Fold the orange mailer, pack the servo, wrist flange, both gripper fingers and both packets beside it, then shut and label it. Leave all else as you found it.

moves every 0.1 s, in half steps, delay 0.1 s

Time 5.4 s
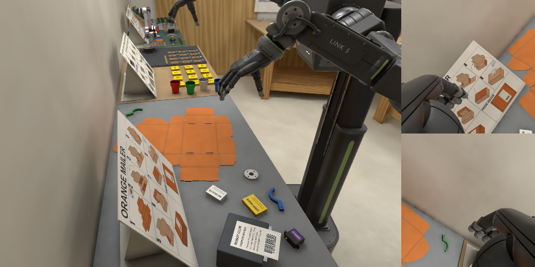C535 R488554520500600500400500499080t513490603i518589604m503587605r489589602l476588586e548520587 L532571405500600500600500502080t513510603i518411604m503410605r489410602l476412586e616555370

Ri496500500m502462461r502451459l506447481
Rm502482467r502473457l505462461
Rr501494474l502485465
Rl500501483
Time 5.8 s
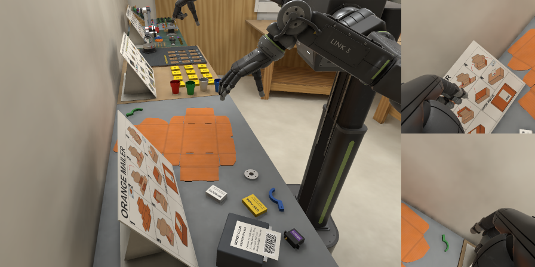C535 R488554520500600500400500499061t513490603i513589604m505538568r491533565l482533569e548520587 L532571405500600500600500502080t513510603i518411604m503410605r489410602l476412586e616555370

Rr500500497l500501496
Rl500500498
R503506499500498500500
R500522496502496501500
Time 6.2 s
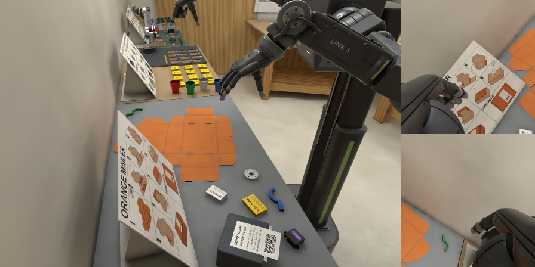C535 R488554520500600500400500499061t513489603i513589604m506537562r491534556l482533551e548520587 L532571405500600500600500502080t513510603i518411604m503410605r489410602l476412586e616555370

R499544490504492500500e484536492
R500566484505488499500e479554492
R502588478505484499500e476574490
R508608472506482501500e477590491
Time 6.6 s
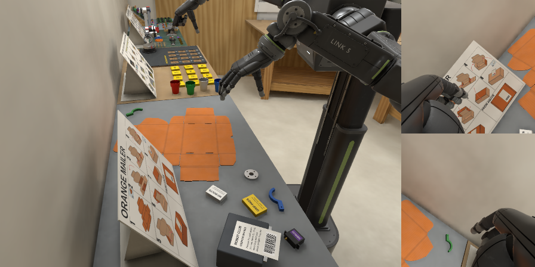C535 R488562518501600503400501493061t513489603i513589604m506537562r491534556l482532550e546525586 L532571405500600500600500502080t513510603i518411604m503410605r489410602l476412586e616555370

R515624464506478501500e479606488
R526636457503476502500e486624484
R538644453501474503500e496638484
R549646450498476503500e509646482
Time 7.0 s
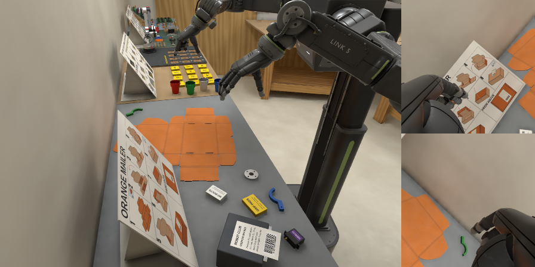C535 R490585511500600507402501479061t513489603i513589604m506537562r491534555l482532550e542543584 L532571405500600500600500502080t513510603i518411604m503410605r489410602l476412586e616555370

R562646449495476504500e527654483
R575642450492478505500e544658482
R585634453490482505500e564660483
R590622459490486505500e581654482
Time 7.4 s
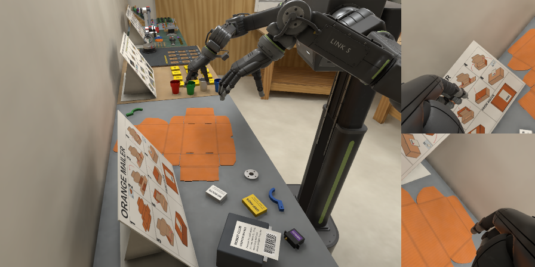C535 R501611501496600504406498465061t513489603i513589604m506537562r491534555l482532550e546570581 L532571405500600500600500502080t513510603i518411604m503410605r489410602l476412586e616555370

R595608467490492505500e598644482
R597596475490496505500e611630483
R596582484490500505500e622614485
R593570493491504506500e626598485
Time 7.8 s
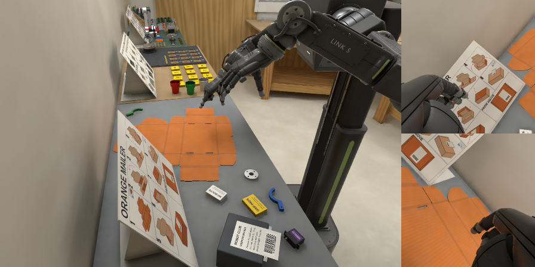C535 R520632494493600496408492461061t513489603i513589604m506537562r491534555l482532550e567601577 L532571405500600500600500502080t513510603i518411604m503410605r489410602l476412586e616555370

R586560501494508506500e626580485
R579550508497510505500e619562486
R571540515501510503500e611546488
R562532517502510504500e598534489
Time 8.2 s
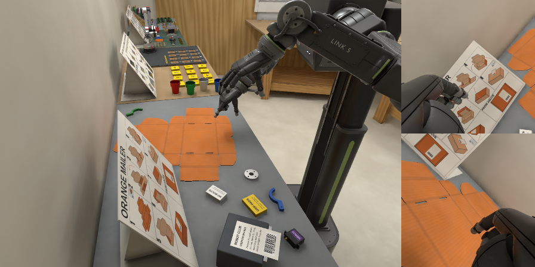C535 R532641495490599494407488465061t513489603i513589604m506537562r491534555l482532550e584611576 L532571405500600500600500502080t513510603i518411604m503410605r489410602l476412586e616555370

R551526517503508502500e582524489
R538518514502508501500e564514492
R528512512502506501500e544508494
Re524504496
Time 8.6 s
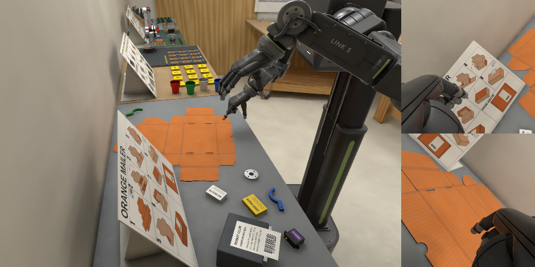C535 R541645497489599496405488470061t513489603i513589604m506537562r491534555l482532550e600616574 L532571405500600500600500502080t513510603i518411604m503410605r489410602l476412586e616554369

hold
R503500502
hold
hold
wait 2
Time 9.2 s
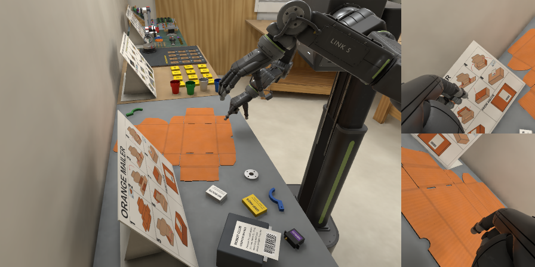C535 R542646498488599496405488471061t513489603i513589604m506537562r491534555l482532550e603617574 L532571405500600500600500502080t513510603i518411604m503410605r489410602l476412586e616554369

R502498504
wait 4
L501504498501500498500
L499514490504502498500e500518504
L495526481508504495500e504532505
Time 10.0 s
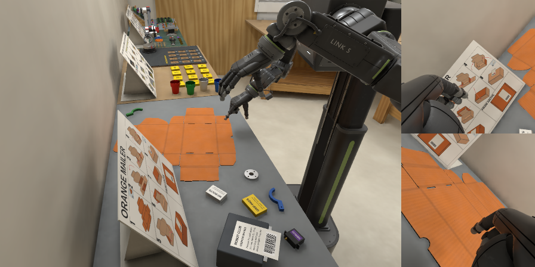C535 R542646498488599496405488471061t513489603i513589604m506537562r491534555l482532550e603617574 L532572404501600501600499501080t513510603i518411604m503410605r489410602l476412586e616554370

L490540475512508496500e501546510
L486560473516512493500e500552512
L479578478519516493500e495564516
L472596488521522492500e484578523
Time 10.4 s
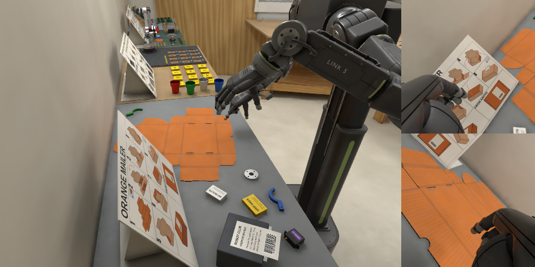C535 R542646498488599496405488471061t513489603i513589604m506537562r491534555l482532550e603617574 L529580400505600509600495496080t513510603i518411604m503410605r489410602l476412586e616561371

L464612509525528494500e469590532
L454624533527536498500e454596540
L443632563525544501500e438594549
L434634598525554506500
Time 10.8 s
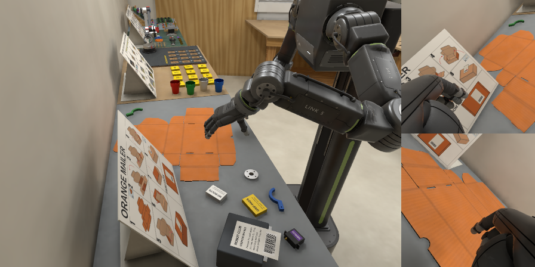C535 R542646498488599496405488471061t513489603i513589604m506537562r491534555l482532550e603617574 L523601402512597523597493476080t513510603i518411604m503410605r489410602l476412586e612576376

L426628629520560510500e404576566
L424616655515566514500e391560572
L427598671507570519500e383542576
L432580677503570523500e379524579
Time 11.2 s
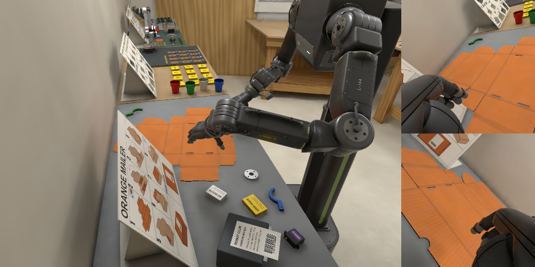C535 R542646498488599496405488471061t513489603i513589604m506537562r491534555l482532550e603617574 L509624425518594528581502441080t513510603i518411604m503410605r489410602l476412586e595590387

L438562671496570526500e382506578
L448548655491568527500e389490575
L454534633485562528500e398478571
L461524610482556529500e412470564
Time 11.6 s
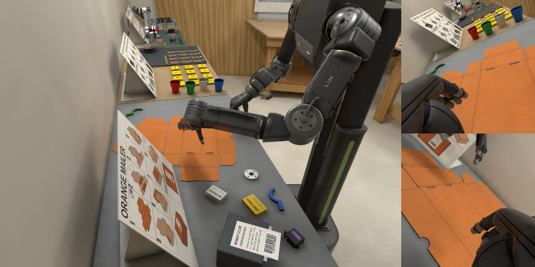C535 R542646498488599496405488471061t513489603i513589604m506537562r491534555l482532550e603617574 L498636454515597518547509412080t513510603i518411604m503410605r489410602l476412586e573593401

L466514587482548526500e426468556
L471508562484540523500e441470546
L478504543487530518500e458474535
L486500527490518513500e474482524
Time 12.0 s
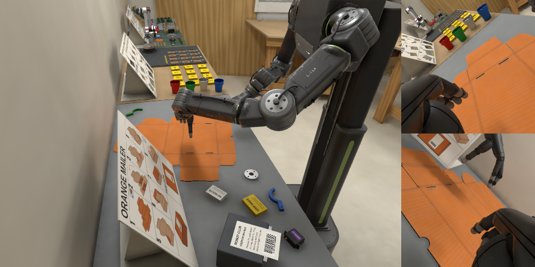C535 R542646498488599496405488471061t513489603i513589604m506537562r491534555l482532550e603617574 L492639468504600505519504402080t513510603i518411604m503410605r489410602l476412586e559587412

L494498513496510507500e486490512
L500498504
hold
hold
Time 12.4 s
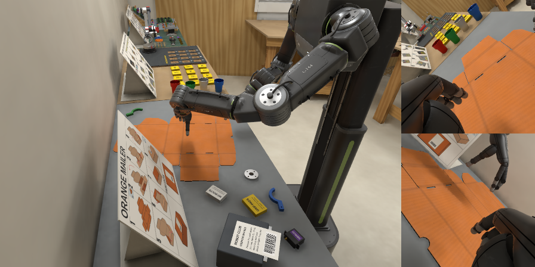C535 R542646498488599496405488471061t513489603i513589604m506537562r491534555l482532550e603617574 L490639471500600502512502401080t513510603i518411604m503410605r489410602l476412586e556585414

R502498501
hold
hold
L504498500
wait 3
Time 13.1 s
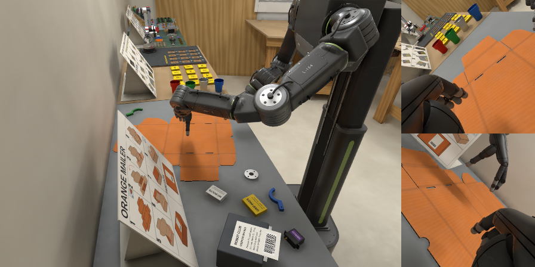C535 R542646498488599496405488471061t513489603i513589604m506537562r491534555l482532550e603617574 L490639470500600502512502401080t513510603i518411604m503410605r489410602l476412586e556585414

R502520501t500504501i500492501 L502536513499498502500
R502540501t500508501i500488496 L501574526
R503554502t500511497i500485489 L501598529
R503552502t500512491i500488487 L502594524
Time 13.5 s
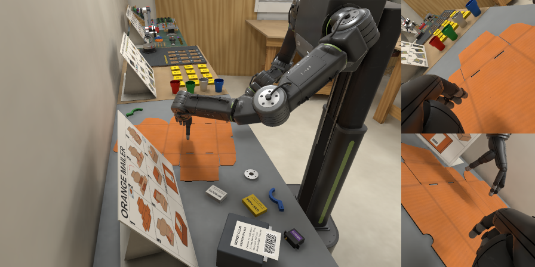C535 R542650498488599496405488471049t513496604i513577602m506537562r491534555l482532550e604617574 L490647473500600502513502401080t513510603i518411604m503410605r489410602l476412586e556587417

R504536500t500512487i500497494 L502574515497500501500
R503518499t500509490i500497497 L504552509
Rt500504501i501494498m500500499r500500499l501500499 L502526504497500501500
Rt499498501i500499499m499500500r501500500l501500500 L502510501497500501500
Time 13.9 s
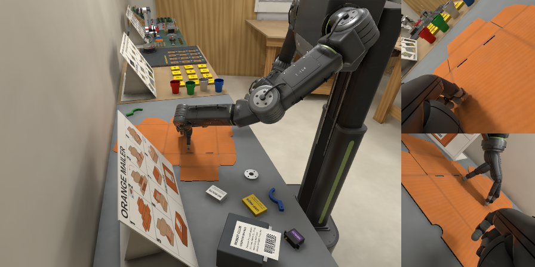C535 R542656498488599496405488471030t513510592i513569592m506537562r491534555l482532550e606617574 L490660475500600501513501401080t513510603i518411604m503411605r489410602l476412586e555591427

Rt500502497i500498499 L503504499
Rt500510494i501493498m500500498r500501499l500501498
Rt500501497i500501500m501500500r499500500l500501500
Rm500500501
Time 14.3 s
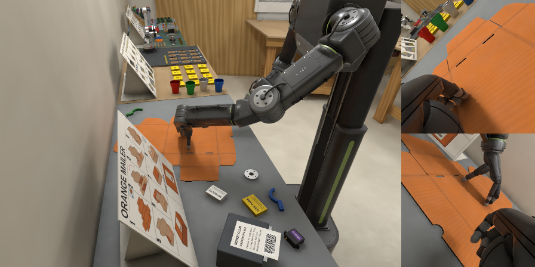C535 R542656498488599496405488471022t513515590i514562590m505537561r492534555l482533549e606617574 L490660475500600501513501401080t513510603i518411604m503410605r489410602l476412586e555592428

Rt500496500r500500501l500500501
R500498500 Lm500500501
hold
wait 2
L510504506
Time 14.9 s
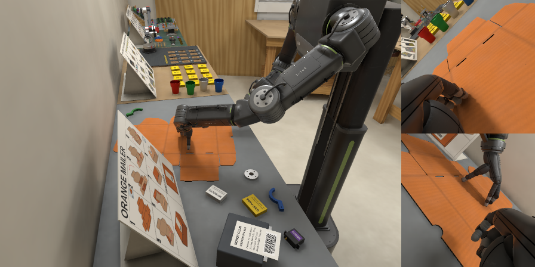C535 R542656498488599496405488471028t513511590i513568591m505537563r492534556l482533550e606617574 L490660475499600501513501401080t513510603i518411604m504410605r489410602l476412586e555592428

L518504513
L524504519m500499501
L525504520
L525504520
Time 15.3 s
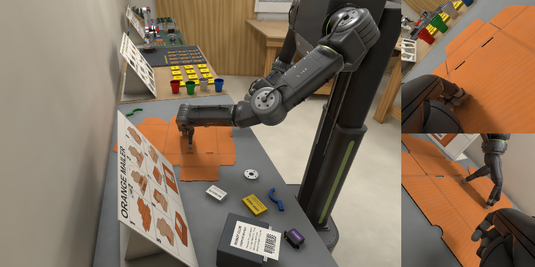C535 R542656498488599496405488471028t513511590i513568591m505537563r492534556l482533550e606617574 L492660478499600501513501401080t513510603i518411604m502411605r489410602l476412586e556592426

L524506519m502499501
L524506519m503499500
L525506520
L527506521
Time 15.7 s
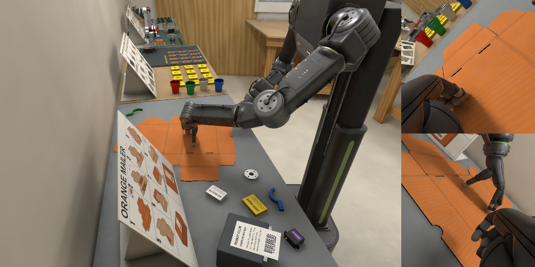C535 R542656498488599496405488471028t513511590i513568591m505537563r492534556l482533550e606617574 L495660481499600501513501401080t513510603i518411604m502410605r489410602l476412586e558594425

L525506517m503500501
L519510511496502500500
L509514505492500498500m503501501
L504520500490502497500
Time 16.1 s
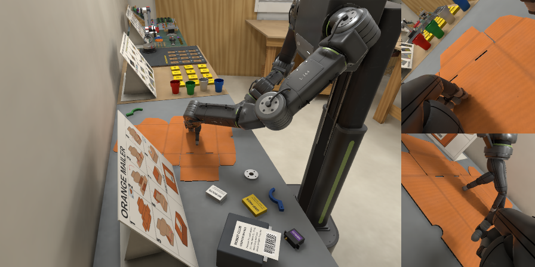C535 R542656498488599496405488471028t513511590i513568591m505537563r492534556l482533550e606617574 L498660483499600501513501401080t513510603i518411604m502409605r489410602l476412586e560595423

L503524499489502495500m504501501
L504526500
Lm503503502
Lm503503503
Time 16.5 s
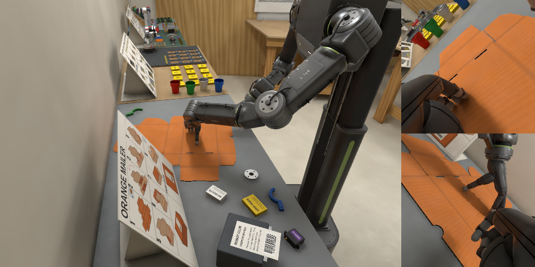C535 R543656498488599496405488471028t513511590i513568591m505537563r492534556l482533550e605617574 L498660483499600500513500401080t513510603i518411604m504408603r489410602l476412586e559595425

hold
Lm503504504
L507520500m502504504
L507500500e492488498
L504480498m502504504
L485468482495502497500m503505503
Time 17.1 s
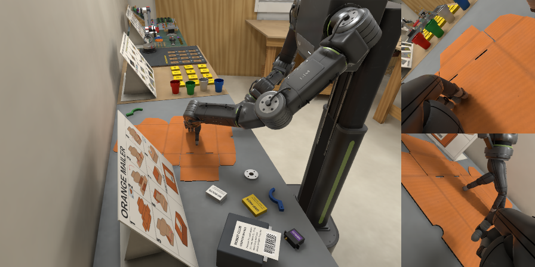C535 R542656498488599496405488471028t513511590i513568591m505537563r492534556l482533550e605617574 L498660483499600500513500401080t513511603i518411604m503409605r489410602l476412586e559594424

R501498498 L467464466500502500500
R495500490 L462488458506500501500m499499498
R484504481 L466516463m498497498
R475506475 L480532479500500500500
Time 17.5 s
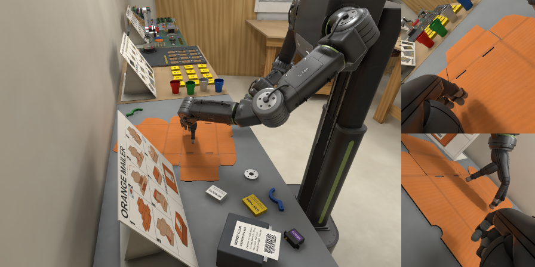C535 R542656498488599496405488471028t513511590i513568591m505537563r492534556l482533550e605617573 L493656479500600500513500401080t513511603i518411604m506413607r489410602l476412586e557591423

R472508473 L491530492496500500500
R472506473 L498526499491500499500
R475506475 L502524501491500499500m499500500
R482504484 L503524499491500499500
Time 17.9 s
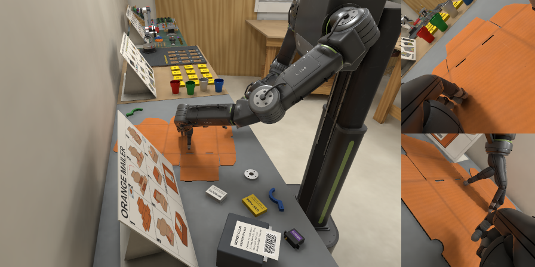C535 R537658493488599496405488471028t513511590i513568591m505537563r492534556l482533550e601618568 L490660476500600500513500401080t513511603i518411604m505410605r489410602l476412586e555591427

Lm498501501
Lm498501502
R497500501 Lm498501503
Lm497501504
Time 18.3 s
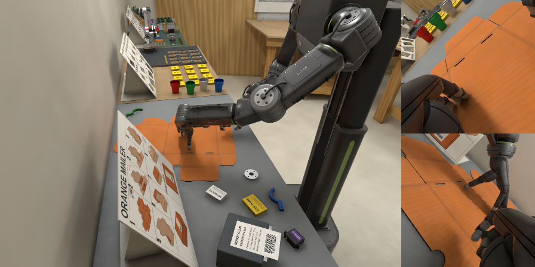C535 R535658491488599496405488471028t513511590i513568591m505537563r492534556l482533550e599618565 L491661476499600500512500401080t513511603i518411604m505409603r489410602l476412586e555591428

hold
Lm497502504
R496502502 L502522501
R493502503 Lm496502503
hold
R496502502 Lm496501503
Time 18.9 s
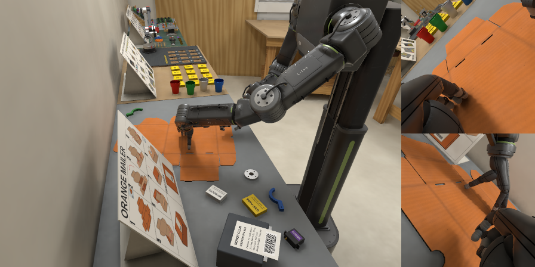C535 R535658491488599496405487471028t513511590i513568591m505537563r492534556l482533550e599618565 L491660476498600500512500401080t513511603i518411604m504410605r489410602l476412586e555591428

hold
hold
R495516501
R492528502
R492532502e494500499 Lm496500503
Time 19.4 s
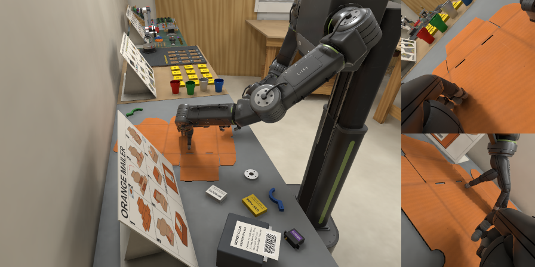C535 R534660491488599496405488471028t513511590i513568591m505537563r492534556l482533550e599618565 L491660476498600500512501401080t513511603i518411604m504411605r489410602l476412586e555591428

R490526501
R487516502 Lm495500502
R483508501 Lm495500502
R483502501
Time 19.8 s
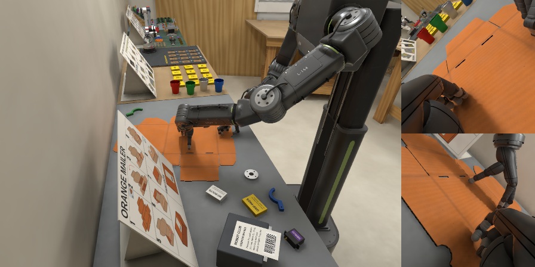C535 R533664491488599496405487471028t513511590i513568591m505537563r492534556l482533550e598618565 L491660476498600501512501401080t513511603i518411604m504411606r489410602l476412586e555592428

R483502501
R483500501
R486498501
R489494503t498503499
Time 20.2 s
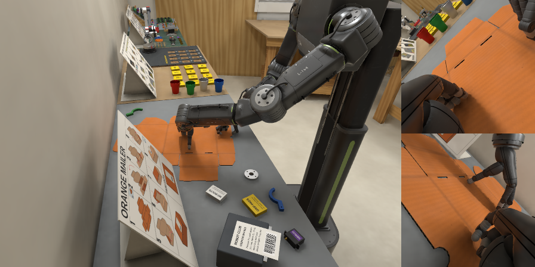C535 R531663491488599496405488471031t514509591i513568591m505537563r492534556l482533550e597618564 L491660476498600500512501401080t513511603i518411604m500406605r489410602l476412586e555592428

R492490502 Lm499506502
R492484502t497504499 Lm500508502
R490478501 Lm500509502
R486472501t497505498 Lm501510502
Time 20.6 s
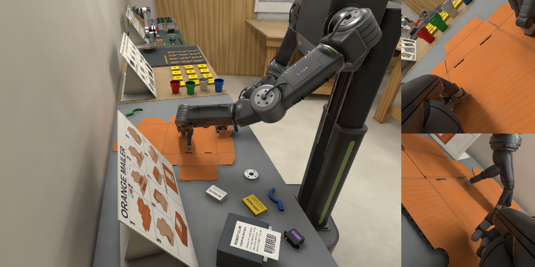C535 R531661491488599496405488471031t514509592i513568591m505537563r492534556l482533550e597618564 L490660476498600500513501401080t513511603i518411604m500405604r489410602l476412586e555592428

R483464501 Lm501511503
R474456501t497506497 Lm503512503
R467452501 Lm504513504
R461456499t499502499 Lm505513504
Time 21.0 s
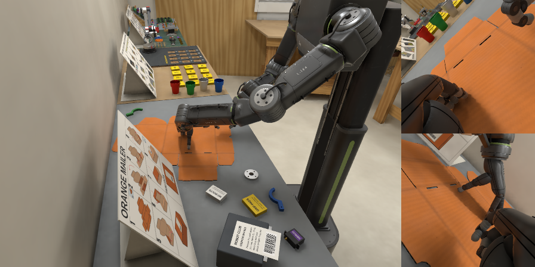C535 R528655491488599496405487471026t512513590i513568591m505537563r492534556l482533550e595618564 L490661476498600500513500401080t512511603i518411604m499406603r489410602l476412586e555592428

R458460503t501498501 Lm503514504
R456468511t502497501 Lt500499500m504515504
R454476521e465486511 Lm504516504
R452486529 Lm504517504
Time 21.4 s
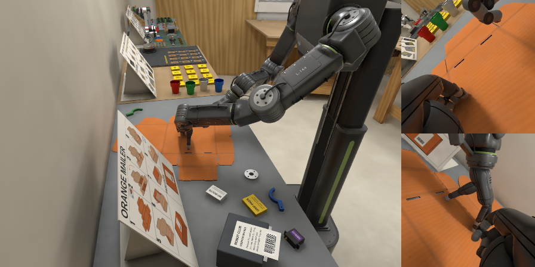C535 R520648492488599496405488471028t513512590i513568591m505537563r492534556l482533550e589616564 L490661476498600500513500401080t513511603i518411604m501406604r489410602l476412586e555592428

R450492533 Lm504518504
R451500534 Lm505519504
R452506532 Lt500498500
R453514527 Lm505520504
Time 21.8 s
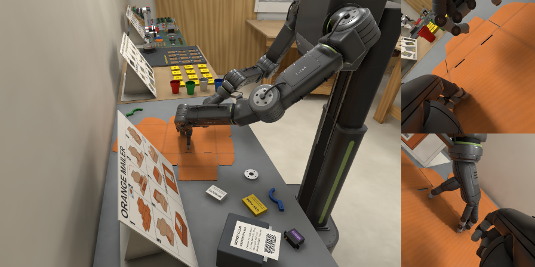C535 R512647498488599496405488471028t513511590i513568591m505537563r492534556l482533550e584614567 L490660477498600500513501401080t513511603i518411604m501407604r489410602l476412586e555591428

R454520521 Lt500500501
R459524513 Lm505521504
R466528505 Lm505521504
R471528501 Lm505522504
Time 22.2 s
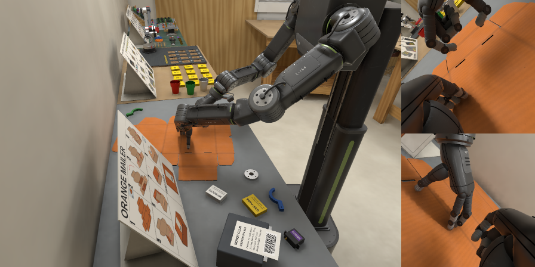C535 R504651501489599496405488471028t513511590i513568591m505537563r492534556l482533550e580612567 L489660477498600500514501401080t513510603i518411604m502408604r489410602l476412586e555591428

R479526499
R488518500 Lm505522504
R496508500 Lm505523503
hold
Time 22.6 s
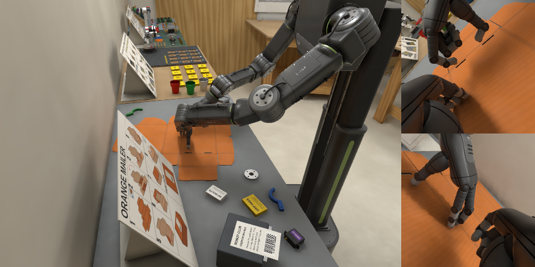C535 R500655501488599496405488471028t513511590i513568591m505537563r492534556l482533550e579612565 L489660477498600501514501401080t513510603i518411604m502408605r489410602l476412586e555591428

Lm505524503
hold
R503496499 Lm505524503
R520478498 Lm505525502
R539460501
R557450502
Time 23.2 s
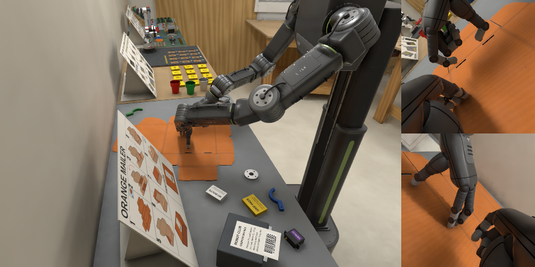C535 R501654501488599496405488471028t513511590i513568591m505537563r492534556l482533550e579612566 L489660477498600501514501401080t513510603i518411604m503408605r489410602l476412586e555591428

R566446500e524504526 Lm505525502
R564442499 Lm505526502
R557438499
R538454500
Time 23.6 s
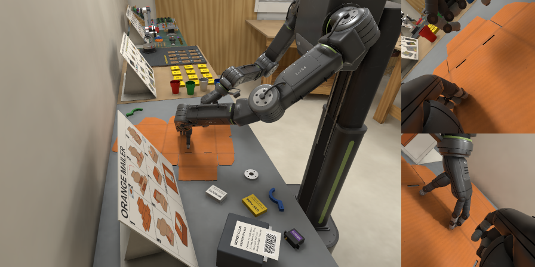C535 R512644502488599496405487471028t513511590i513568591m505537563r492534556l482533550e584613570 L489660477498600501514501401080t513510603i518411604m503409605r489410602l476412586e555592428

hold
Lm505526502
R501498498 Lm505527502
hold
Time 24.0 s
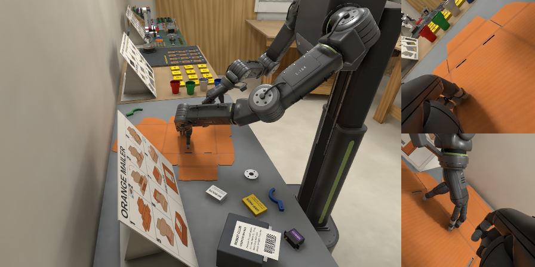C535 R516638502488599496405487471028t513511590i513568591m505537563r492534556l482533550e585613572 L489660477498600501514501401080t513510603i518411604m503409605r489410602l476412586e555592428

R506502494 Lm504527501
R532522478 L515524490
R563544459 L517524492
R579564447 L516526489
R578570449 L518526490m503524502
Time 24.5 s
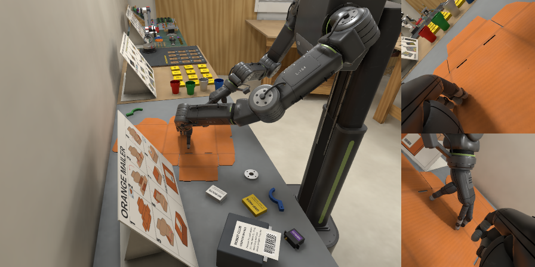C535 R521642499488599496405488471028t513511590i513568591m505537563r492534556l482533550e588615570 L490660477498600501514501401080t513510603i518411604m504412605r489410602l476412586e555592428

R555576463e539514482
R529578480
R509568494 Lm504523503
R499554497
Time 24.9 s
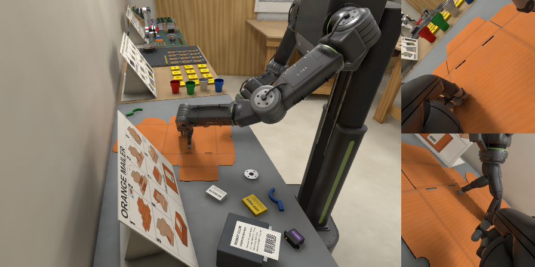C535 R532655492488599497405488471028t513511590i513568591m505537563r492534556l482533550e596618566 L490660477498600501514501401080t513510603i518411604m503412605r489410602l476412586e556592427

R497538498 Lm504522503
R494526499
R488514500 Lm504521502
R486508501
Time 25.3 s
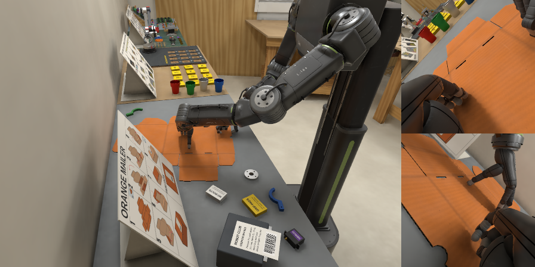C535 R531663491488599496405488471028t513511590i513568591m505537563r492534556l482533550e597618565 L490660477498600501514501401080t513510603i518411604m504412605r489410602l476412586e556592427

R483508501
R483506501 Lm505521503
R486506501t499500500
R488504500 Lm505520502
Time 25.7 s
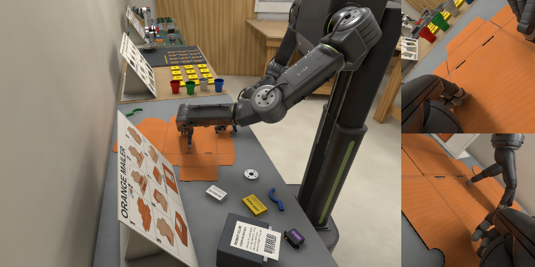C535 R530663491489599496405488471030t514510591i513568591m505537563r492534556l482533550e596618564 L491660477498600501514501401080t513510603i518411604m503412606r489410602l476412586e556592428

R490500501t498503500 Lm505520502
R490494501
R493488500 Lm505519502
R496478500
